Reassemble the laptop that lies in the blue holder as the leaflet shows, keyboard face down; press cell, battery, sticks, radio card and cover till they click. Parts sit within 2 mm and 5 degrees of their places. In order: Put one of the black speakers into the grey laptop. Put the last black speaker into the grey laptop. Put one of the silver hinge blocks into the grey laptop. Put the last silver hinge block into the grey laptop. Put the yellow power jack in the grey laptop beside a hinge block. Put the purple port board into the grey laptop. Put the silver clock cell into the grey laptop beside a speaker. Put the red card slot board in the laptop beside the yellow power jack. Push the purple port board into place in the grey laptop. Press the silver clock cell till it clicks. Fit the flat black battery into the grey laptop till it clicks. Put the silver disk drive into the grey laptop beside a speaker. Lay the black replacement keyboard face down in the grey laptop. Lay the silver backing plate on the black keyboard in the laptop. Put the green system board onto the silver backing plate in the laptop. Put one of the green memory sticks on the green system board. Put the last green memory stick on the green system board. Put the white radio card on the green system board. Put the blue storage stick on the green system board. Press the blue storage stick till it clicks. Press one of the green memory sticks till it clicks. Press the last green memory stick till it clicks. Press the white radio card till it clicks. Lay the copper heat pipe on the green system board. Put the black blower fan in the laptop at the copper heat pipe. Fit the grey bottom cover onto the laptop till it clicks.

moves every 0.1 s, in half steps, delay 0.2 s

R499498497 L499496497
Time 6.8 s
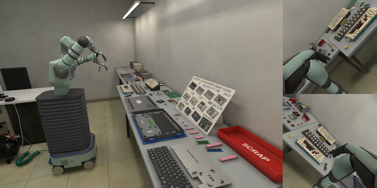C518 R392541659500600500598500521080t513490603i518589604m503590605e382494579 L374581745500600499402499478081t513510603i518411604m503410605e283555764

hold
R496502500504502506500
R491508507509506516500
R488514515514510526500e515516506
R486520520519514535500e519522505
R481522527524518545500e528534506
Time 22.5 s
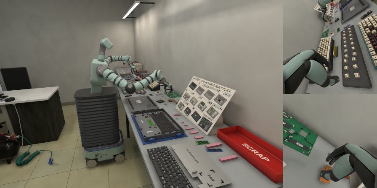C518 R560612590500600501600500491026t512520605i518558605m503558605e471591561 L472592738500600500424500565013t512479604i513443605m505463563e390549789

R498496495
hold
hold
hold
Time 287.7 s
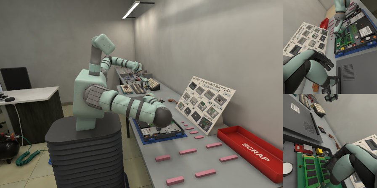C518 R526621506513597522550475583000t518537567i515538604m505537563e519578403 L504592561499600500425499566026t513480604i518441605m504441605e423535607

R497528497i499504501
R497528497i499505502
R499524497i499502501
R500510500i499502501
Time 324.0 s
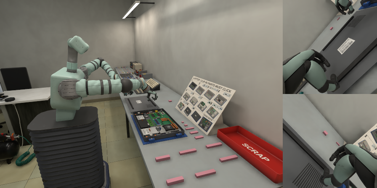C518 R521619555504600500597496524013t514521590i514558592m505537563e472562479 L466618594505600501403505476014t514479591i514442591m505463562e395541636

R499496497501500498500
R497496497
R497500497 L499500497
R500514496 L499512497
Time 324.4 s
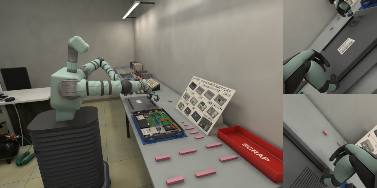C518 R524622556505600501597495524013t514521590i514557592m505537563e471564481 L466618593505600501403505476014t514479591i514442591m505463562e395541636

R500528494 L497524497
R500530496 L497534497
R499524497 L497538497
R497514497 L498532495
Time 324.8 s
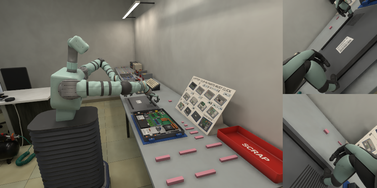C518 R525625555505600501597495524013t514521590i514558592m505537563e471566481 L466621593505600501403505476014t514479591i514442591m505463562e396543636

L499522497
L499510497
Rt500500501 L499502497
hold
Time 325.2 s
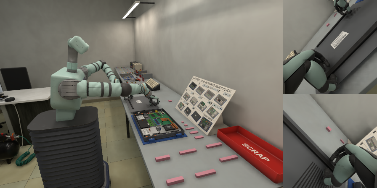C518 R525629556505600501597494524013t514521590i514558592m505537563e470568482 L465629593505600501403505476014t514479591i514442591m505463562e399548636

Rt500499501
Rt500502501i500497500 Lt501498500i500502500
Rt500504501i500495500 Lt501495500i500505500
Ri501495500
Ri501495500 Li501505500
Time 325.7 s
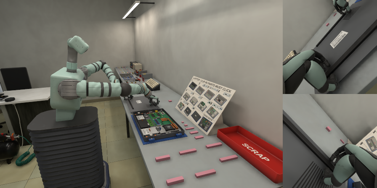C518 R524629555505600501597495524012t514522590i514557592m505537563e470568482 L465629593505600501403505476013t514478590i514442591m505463562e399548636

Rt501503500i501495500 Li500505500
Ri500495500
Rt501503500i500500499 Lt500498501i500505501
Lt500498501
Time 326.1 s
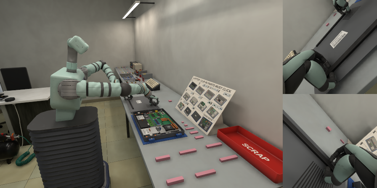C518 R525629555505600501597495524005t514526590i515550592m505537563e470568482 L465629593505600501403505476005t514474590i515449591m505464562e399548636

Rt500503500i500501500 Lt500497500i500503500
Rt500503500 Lt500495497i501506496m500500499
Rt500499500 Lt502489494i503512492m500500497
Rt501505497i501493496m500500498 Lt502484490i504517488
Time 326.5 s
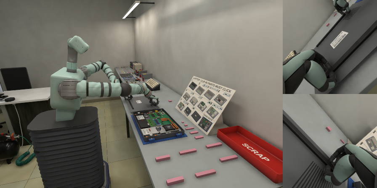C518 R524629555505600501597495524003t515528590i515551592m505537563e470568482 L466629593505600502403506476002t514472590i515451592m505464562e399548636

Rt502512493i503487492m500500497 Li504516489m500500497
Rt502517490i503484489 Lt502482490i504518488m500500497
Ri503485490m500500497
Rt502517491i503484490 Lm500500497
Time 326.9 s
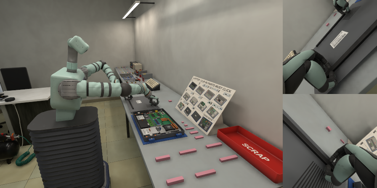C518 R525629555505600501597495524002t515529589i515550591m505537560e470568482 L466629593505600501403506476002t515472590i515452591m505463558e399548636

Rm500500497
Rt502517490
R499496497 L497496497m500500498
R499482491i503483489m500500498 L499484491
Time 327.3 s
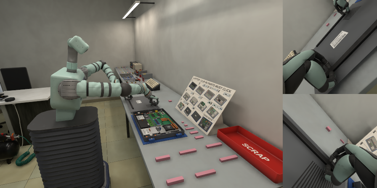C518 R525629555505600501597495524001t515529590i516550591m505537557e470568482 L466629593505600502403506476002t515472590i515452592m505463555e399548636

R503466482 L503466482
R507450458 L508450460500500500500m500499499
R515444433m500500498e524462436 L514444435e546476475
R522454408e522466419 L522454408e576480458
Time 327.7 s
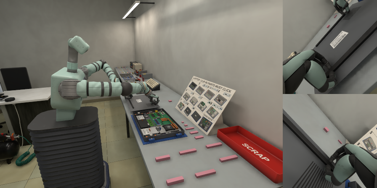C518 R525625553505600501597494524001t515529590i515549592m505537555e472566479 L466625591505600501403505476002t515472590i515452592m505463554e400547636

R528470386e518478402 L527470388e597492440
R531486377e511488397 L531484379e605502424
R532494375e503494401 L531494377e602506410
R530496375e493496405 L529496376e594506403
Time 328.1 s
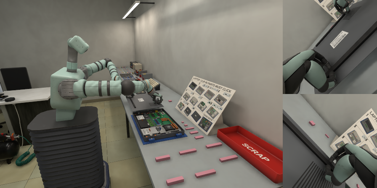C518 R532617528506600502597494524001t515529590i515549592m505537553e477558454 L473617566505600501403505476002t515472590i516452592m505462553e421543622

R529496376e487496410 L527494376e580508395
R529496376e483496419 L527494376e569510391
R529496376 L529496378e556510386
R531496377 L531496379
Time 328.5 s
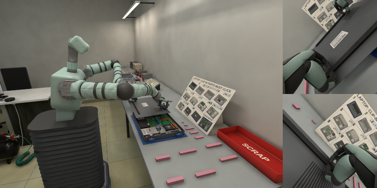C518 R539617505505600502597494524001t515529590i515549592m505537553e476557438 L479617542505600502403505475002t515472590i516452592m505462553e436544605

R531498379 L530498381
R527504388 L528504391
R525508400 L524510402
R517512425 L517512427
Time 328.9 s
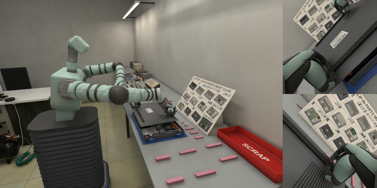C518 R546617477505600502597495524001t515529590i515549592m505537553e470556421 L487617515504600502403505475002t515472590i516452592m505462553e447546579

R512512451 L511512455
R504504478 L505506481
R500498496
hold
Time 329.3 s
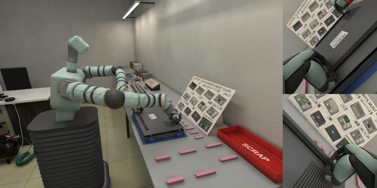C518 R550620462505600502597495525001t515529590i515549592m505537553e466558414 L491620499504600502403505475002t515472591i516452592m505462553e448552562

hold
R498504506497500501500 L501504509
R499512508 L501512513497502501500
R497512507 L501514513
